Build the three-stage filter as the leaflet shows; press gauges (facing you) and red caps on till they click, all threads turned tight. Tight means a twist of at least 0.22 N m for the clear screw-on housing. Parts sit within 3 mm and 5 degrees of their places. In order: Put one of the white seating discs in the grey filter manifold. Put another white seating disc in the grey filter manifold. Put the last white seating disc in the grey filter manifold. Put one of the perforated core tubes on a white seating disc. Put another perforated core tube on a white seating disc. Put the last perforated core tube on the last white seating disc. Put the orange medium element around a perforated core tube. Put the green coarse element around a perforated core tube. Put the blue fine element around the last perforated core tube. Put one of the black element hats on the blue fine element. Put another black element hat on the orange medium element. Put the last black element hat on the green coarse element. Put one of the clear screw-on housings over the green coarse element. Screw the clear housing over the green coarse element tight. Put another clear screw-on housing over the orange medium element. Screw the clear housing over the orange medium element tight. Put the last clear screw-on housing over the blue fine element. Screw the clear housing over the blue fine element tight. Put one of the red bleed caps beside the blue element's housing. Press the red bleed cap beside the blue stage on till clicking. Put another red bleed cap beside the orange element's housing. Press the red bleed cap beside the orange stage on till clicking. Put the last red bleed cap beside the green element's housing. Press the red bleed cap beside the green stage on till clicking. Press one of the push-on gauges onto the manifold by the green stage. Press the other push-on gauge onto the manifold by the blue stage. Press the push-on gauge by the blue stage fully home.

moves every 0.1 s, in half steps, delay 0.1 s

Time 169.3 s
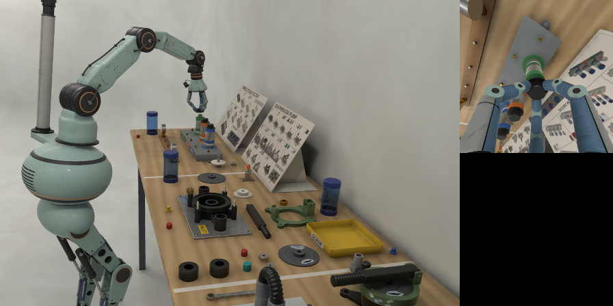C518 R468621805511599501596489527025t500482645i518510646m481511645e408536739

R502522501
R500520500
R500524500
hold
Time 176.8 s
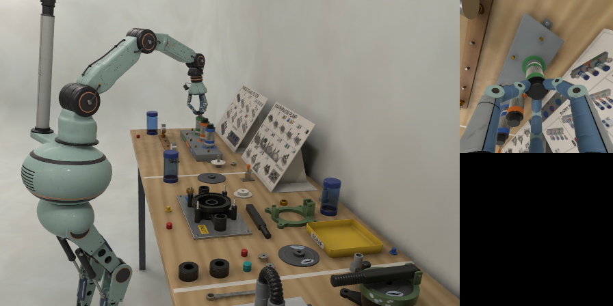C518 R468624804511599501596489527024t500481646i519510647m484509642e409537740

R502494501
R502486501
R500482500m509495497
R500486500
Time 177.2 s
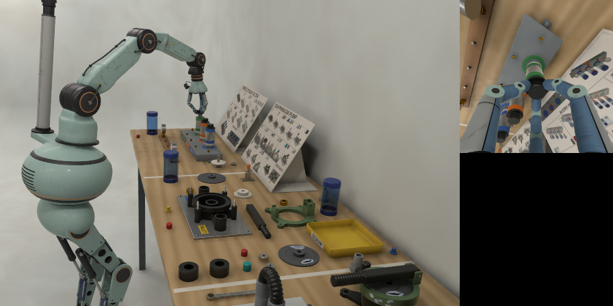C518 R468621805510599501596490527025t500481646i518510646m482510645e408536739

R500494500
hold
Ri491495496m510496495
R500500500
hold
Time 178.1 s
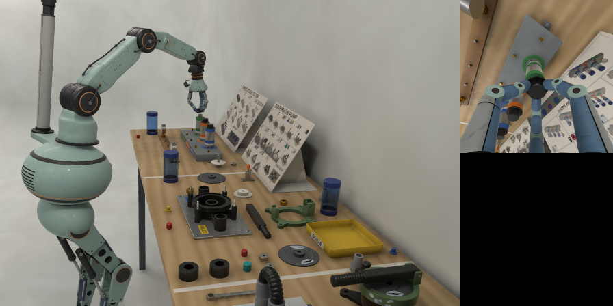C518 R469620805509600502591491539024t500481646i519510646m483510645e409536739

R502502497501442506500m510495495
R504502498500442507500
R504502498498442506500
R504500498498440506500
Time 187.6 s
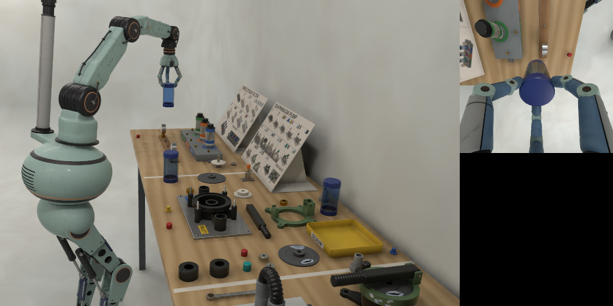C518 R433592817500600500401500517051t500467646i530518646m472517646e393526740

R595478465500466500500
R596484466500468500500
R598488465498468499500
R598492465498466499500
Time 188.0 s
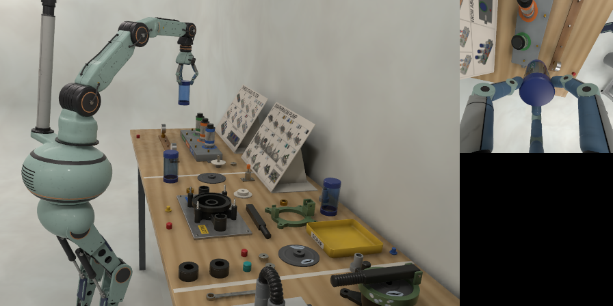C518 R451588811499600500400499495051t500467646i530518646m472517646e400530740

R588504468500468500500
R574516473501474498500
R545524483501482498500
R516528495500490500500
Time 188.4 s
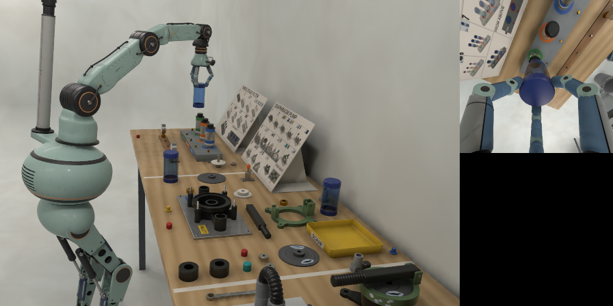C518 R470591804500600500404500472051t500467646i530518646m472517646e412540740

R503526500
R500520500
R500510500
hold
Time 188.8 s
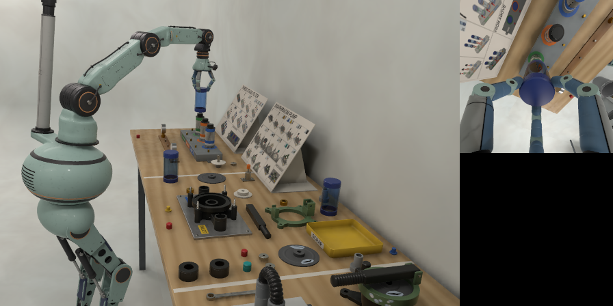C518 R470595804499600500404499471051t500467646i530518646m472517646e412540740

hold
R500500500
Ri473483488m525484488
R500500500
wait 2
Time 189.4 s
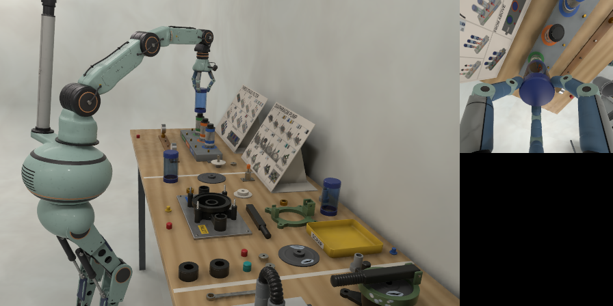C518 R470596804500600500404500471051t500467646i530518646m472516646e412540739

R500508503498500499500
R501518506
R501524506
R500524500
R498522499
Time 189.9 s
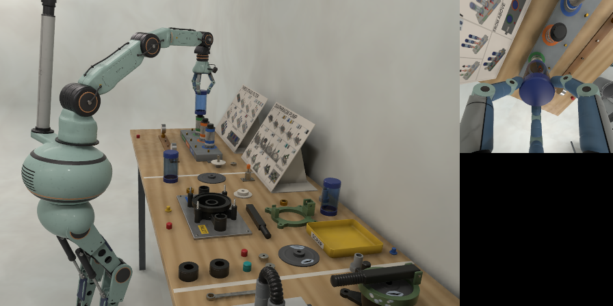C518 R470600805500600499404500471051t500467646i530518646m472516646e412541740

R500520500
R500518500
R500512500
R500506500
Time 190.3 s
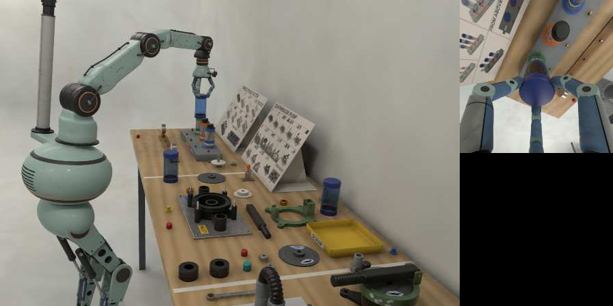C518 R470604805500600499404500471051t500467646i530518646m472516646e412541740

hold
Ri474482488m526485488
hold
hold
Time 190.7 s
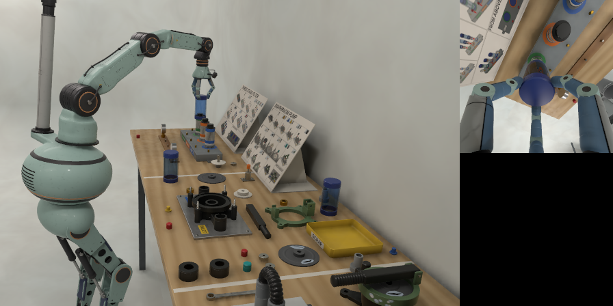C518 R470604805500600499404500471051t500467646i530517646m472516646e412541740

R501520498
R501540498
R500550500
R498552499
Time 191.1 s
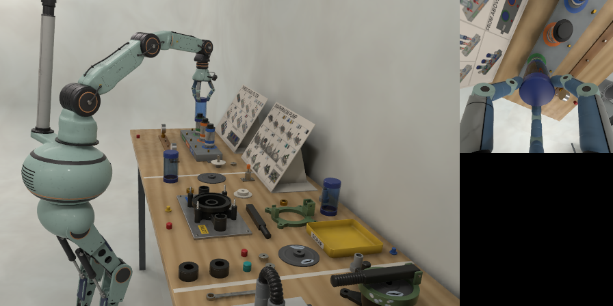C518 R470610804500600499404500471051t500467646i531517646m472517646e413541740

R498552499
R500550500
R500538500
R500522500
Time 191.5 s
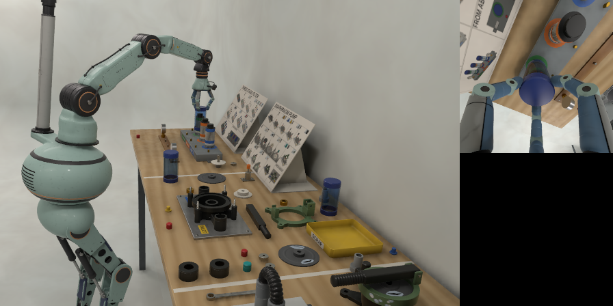C518 R470621804500600499404500471051t500467646i531517646m472517646e413543741

R500510500i473484487
R502504501
hold
hold
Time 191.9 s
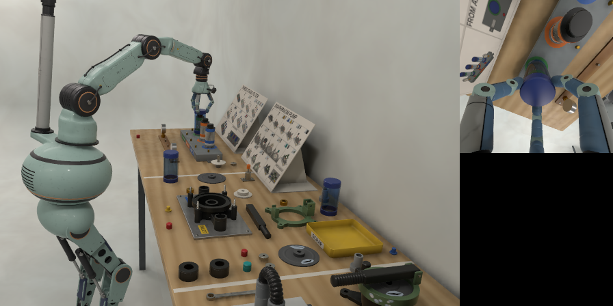C518 R470623804500600499404500471051t500468646i531518646m472518646e413543741

hold
R502506501498546499500
R502506501498594499500
R502506501501612498500m524482488
R502506501501616498500
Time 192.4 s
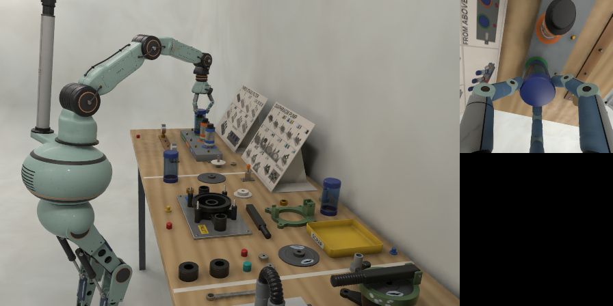C518 R470623804500600499401500515051t500468646i531518646m473518646e413543741

R502506501498614499500
R503506502498616499500
R502506501500614500500
R502506501500616500500
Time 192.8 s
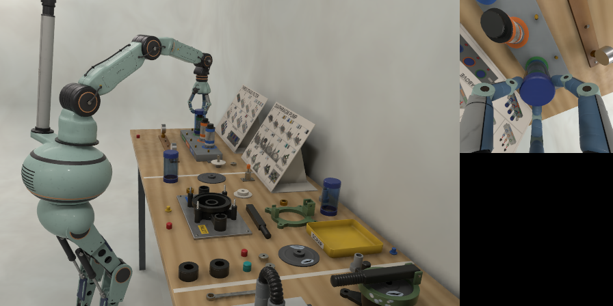C518 R470623804500600499447501585051t500467646i532516646m473517646e414543741

R502506501500614500500i471485487m523484489
R502506501500614500500
R500506503500616500500
R500506503498614499500
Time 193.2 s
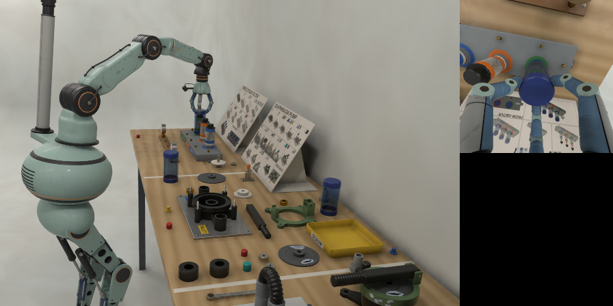C518 R470623804499600500529500596051t500466646i531516646m473516646e414543741

R500506503498614499500
R500506503501616498500
R500506503501616498500t501523492i473486488
R500506503500616500500
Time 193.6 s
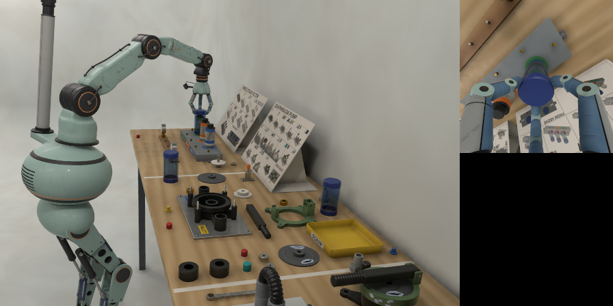C518 R470623804500600501591500541051t500466646i530516646m472515646e413542740

R502506504500614500500
R502506504500614500500
R502504504498614499500
R502506504500616497500
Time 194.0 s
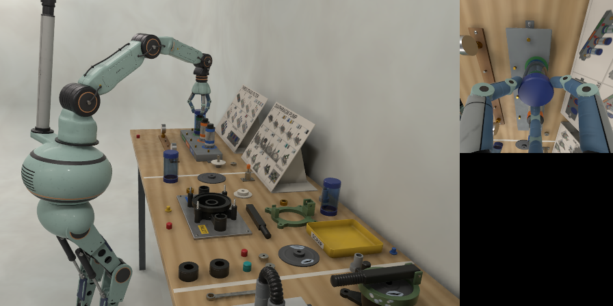C518 R470623804500600501591501459051t500466646i529517645m471515646e413542740

R502506504500616497500i476484489m527486488
R502504504501614498500
R502506504501614498500
R502506504498614499500
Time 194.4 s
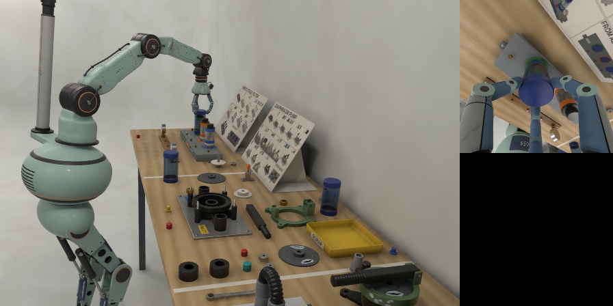C518 R470624804501600501528501404051t500467646i529518646m470515646e413542740

R502506504498614499500
R505506504498606499500i475482488m527485487
R503506502498568499500
hold
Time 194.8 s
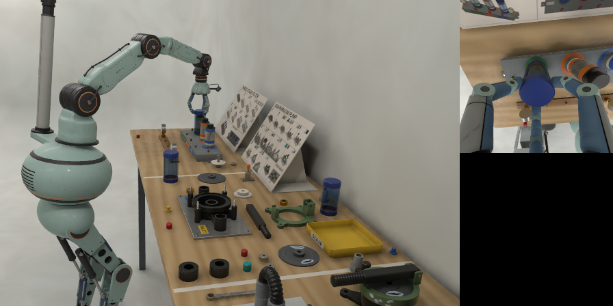C518 R470624804501600500452500412051t500468646i530518646m471517646e413543741

R503504502500504500500
hold
R503506502t500516495i480486492m520487492
Rt500505498i493495498m507495498
R503506502500498500500t500499500i501500500m499500500
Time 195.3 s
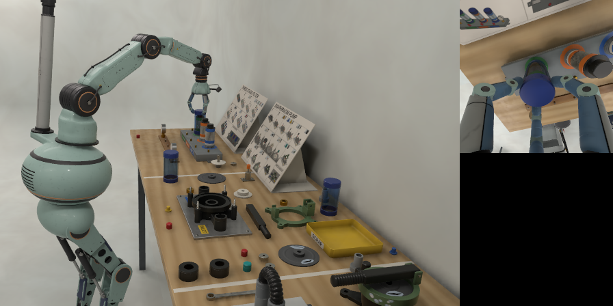C518 R470624804501600500448500415051t500468646i530518646m471517646e413543741

R503506502500496500500t500497500i502501500m497501500
R503506500500486500500t500495500i504501500m496502500
R501504498500446500500t500492500i505502500m495502500
R500500500500404500500t500494500i503501500m496502500
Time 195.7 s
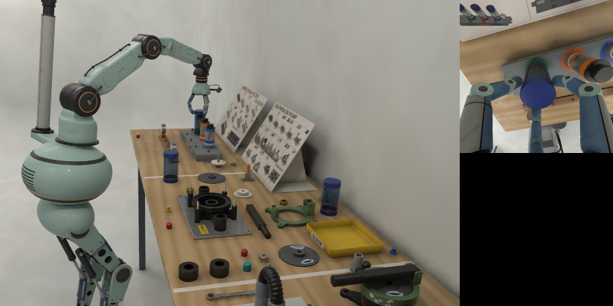C518 R470625804501600500465500406061t500463646i534520646m466520647e413543741

R500498500500384500500
R500498500502380501500m499500500
R500498500500380503500m501500500
R500498500499382502500m501500500
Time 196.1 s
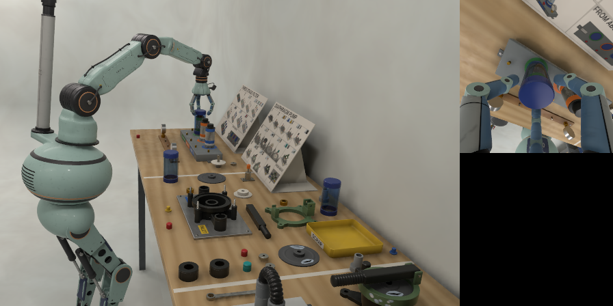C518 R470624804501600501540500408066t500459646i535520646m464520646e413542741

R500500500500382500500
R500500500502382501500
R501500498500384503500
R501500498499380502500t500500501
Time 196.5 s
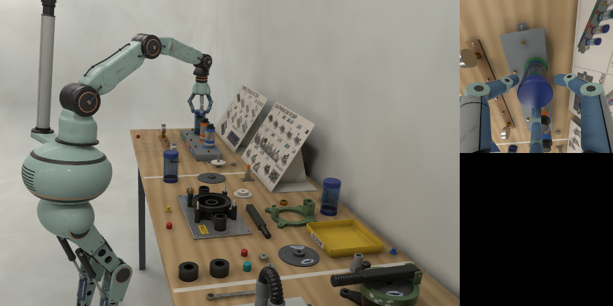C518 R470624804500600501599500484066t500459646i535520646m465521646e413543741

R500500500500380500500
R499500502502382501500
R500500500500382503500
R500500500499382502500
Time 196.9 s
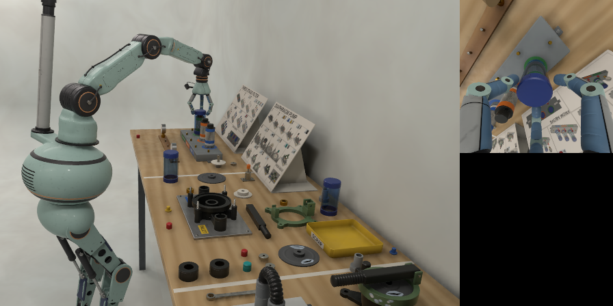C518 R470624804499600500574500567066t500459647i535520646m465521646e414543741

R500500500500382500500
R500500500502380501500
R500500500500380500500
R500500500500382500500
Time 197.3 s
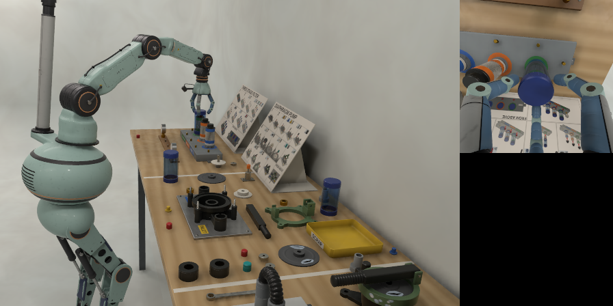C518 R470624804499600500505500600066t500459647i535520646m465521646e414543741

R499500502500382500500
R500500500502384501500
R500498500502382501500
R500498500500382500500
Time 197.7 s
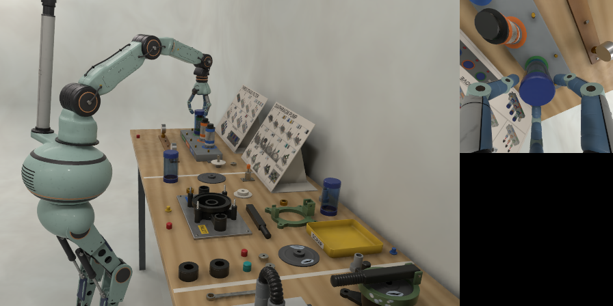C518 R470624804500600500419500558066t500459647i535520646m465521646e414543741

R500500500500380500500
R500500500500382500500
R500500500500384500500
R500500500500390500500
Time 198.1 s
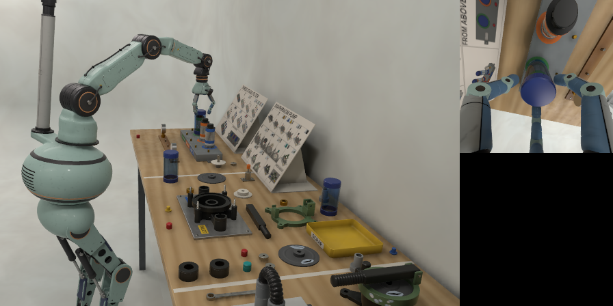C518 R470624804500600500401500484066t500459647i535520646m465521646e413543741

R500500500500430500500
R500500500500476500500
hold
hold
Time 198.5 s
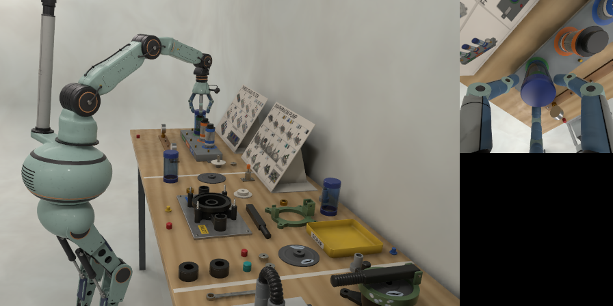C518 R470624804500600500417500445066t500459647i535520646m465521646e413543741

Rt500506500i496498500m504497500
R500500500500502500500
R500500500500506500500t500506500m504497500
R500500500500510500500t500506500i496498500m504498500
R500500500500518500500t500506500i501500500m501500500
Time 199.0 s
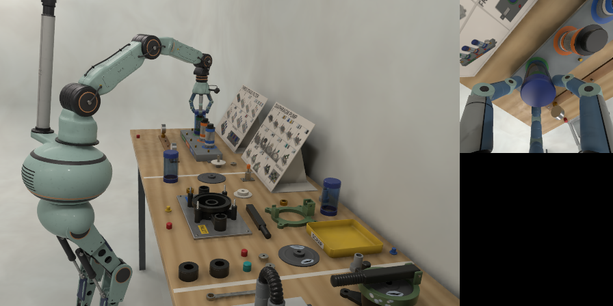C518 R470624804500600500414500448056t500466647i533519646m468518647e413543741

R500500500500532500500t500506500i500501500
R500500500500566500500t500505498i493497498m506495498
R498502499500598500500t500513495i481490494m517489494
R498502499500614500500t500520491i472484488m526484488
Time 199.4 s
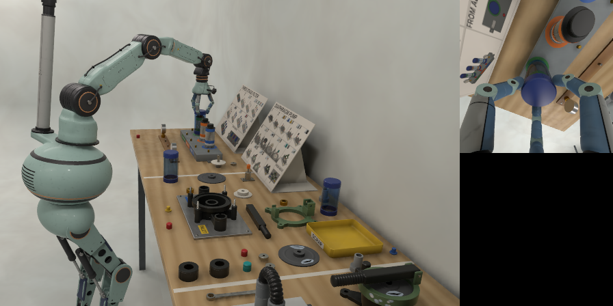C518 R470624804500600500400500493053t500468647i532518646m470517646e413543741

R500500500500616500500t500522491i471484488m527485488
R499500502500616500500
R499500502500616500500t500522491m525486489
R499500502498616499500i470486488
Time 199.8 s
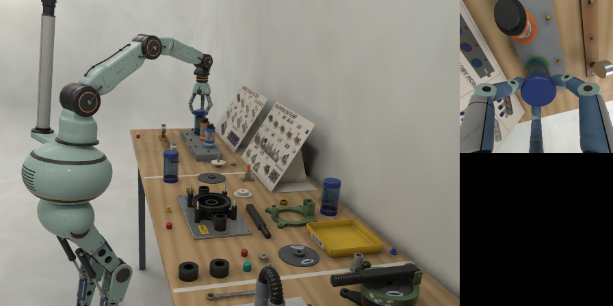C518 R471624804500600500423500564051t500469646i533517646m472516646e414543741

R498500503498616499500
R498500503501616498500
R499500504501618498500
R500500507500618500500i471486488m525488489
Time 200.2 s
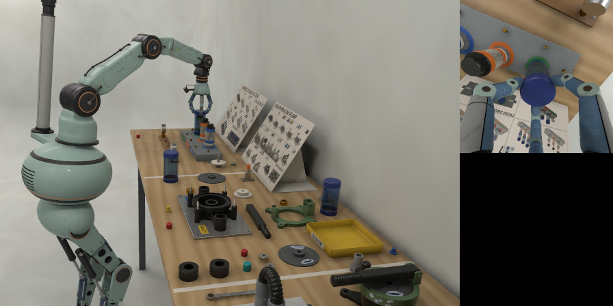C518 R470624803500600500511500599051t500468647i532517646m471515646e414543741

R500500507500616500500
R501500506500616497500
R502500507500616497500
R502500507500616497500i473487488m526490489
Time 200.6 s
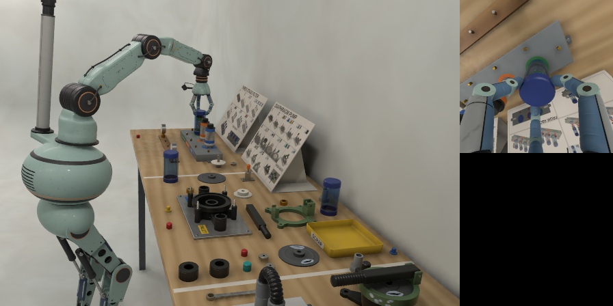C518 R470624803500600500583500555051t500467647i531516646m470514646e413543741

R502500507500616497500
R504500505501614498500
R505500506501616498500i475486489m528490488
R506500505500616497500
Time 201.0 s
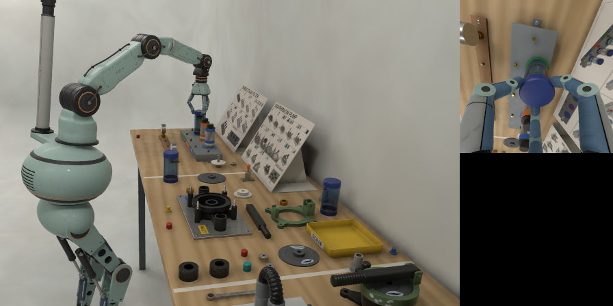C518 R469624804499600500596500472051t500467647i530517646m469515646e413543741

R505500504500618497500
R505500504500618497500
R506500502500616497500
R506500502501616498500
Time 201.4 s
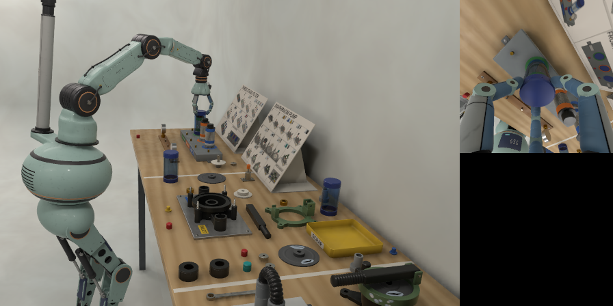C518 R469624804500600500540500408051t500468646i530517646m470516646e413543741

R507500500501616498500
R506500499498616499500i475484489m528487488
R506500499498610499500
R503500500498568499500
